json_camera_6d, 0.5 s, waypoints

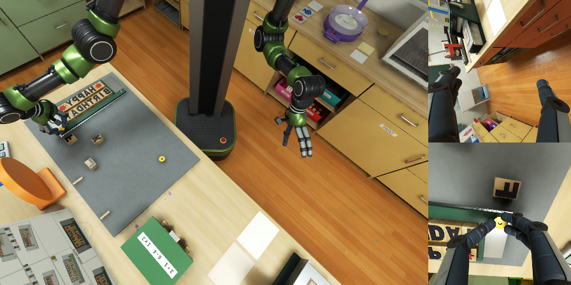R -642 -62 864, -13 44 89, -47 77 -44, 10, tips 0 -15 145, 12 11 146, -12 14 142. L 309 20 791, 8 96 26, -19 -24 95, 126, tips 0 75 145, 12 -74 147, -12 -74 147. Base. Camera 869, 10 -41 -91
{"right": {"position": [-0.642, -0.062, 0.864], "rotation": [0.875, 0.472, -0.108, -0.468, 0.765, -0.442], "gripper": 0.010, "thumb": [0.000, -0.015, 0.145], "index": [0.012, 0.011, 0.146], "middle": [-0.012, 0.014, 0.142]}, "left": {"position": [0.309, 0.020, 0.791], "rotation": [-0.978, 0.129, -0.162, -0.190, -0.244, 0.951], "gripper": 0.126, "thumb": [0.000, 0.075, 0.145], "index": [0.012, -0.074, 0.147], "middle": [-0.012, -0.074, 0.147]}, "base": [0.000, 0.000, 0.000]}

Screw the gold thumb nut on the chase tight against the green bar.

{"right": {"position": [-0.643, -0.061, 0.863], "rotation": [0.878, 0.466, -0.109, -0.462, 0.768, -0.444], "gripper": 0.000, "thumb": [0.000, -0.009, 0.143], "index": [0.012, 0.006, 0.144], "middle": [-0.012, 0.016, 0.145]}, "left": {"position": [0.307, 0.019, 0.790], "rotation": [-0.978, 0.132, -0.162, -0.191, -0.253, 0.948], "gripper": 0.126, "thumb": [0.000, 0.075, 0.145], "index": [0.012, -0.074, 0.147], "middle": [-0.012, -0.074, 0.147]}, "base": [0.000, 0.000, 0.000]}
